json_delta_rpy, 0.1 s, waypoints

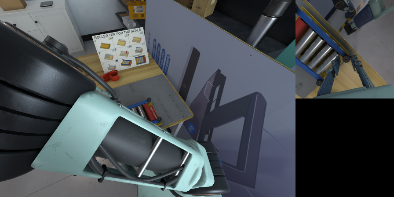R 253 259 83, 1 -1 -100, -98 17 -1, 37. Camera -7 132 733, 60 -3 -80, -6 -100 0

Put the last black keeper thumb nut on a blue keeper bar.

{"arm": {"position": {"x": 1.1, "y": -1.7, "z": 2.6}, "rotation": {"roll": -0.6, "pitch": 0.2, "yaw": 41.5}}}
